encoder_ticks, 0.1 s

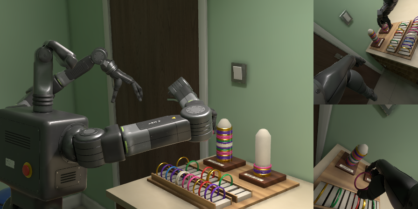R joints 106 37 -86 88 -122 89 -111, 625 -222 193, 3 -7 -100, 93 -36 5, 42, tips 16 8 124, 15 85 126, 7 45 63, -10 43 56, -22 42 51. L joints 106 39 -66 84 92 -83 4, 565 155 294, 0 -1 -100, -73 68 0, 96, tips 15 12 123, 21 -106 124, 4 -106 125, -13 -107 122, -28 -104 102. Torso joints 214. Base. Camera -743 -1186 691, 73 65 -22, 66 -75 -3
3250,2473,1068,3052,657,3057,780,42,16,8,124,15,85,126,7,45,63,-10,43,56,-22,42,51,3249,2495,1301,3006,3090,1104,2096,96,15,12,123,21,-106,124,4,-106,125,-13,-107,122,-28,-104,102,214,0,0,2048

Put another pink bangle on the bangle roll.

3238,2543,1113,3022,683,2973,760,27,16,21,124,16,74,125,7,44,63,-11,43,55,-22,41,51,3249,2495,1300,3006,3090,1104,2096,96,15,12,123,21,-106,124,4,-106,125,-13,-107,122,-28,-104,102,214,0,0,2048
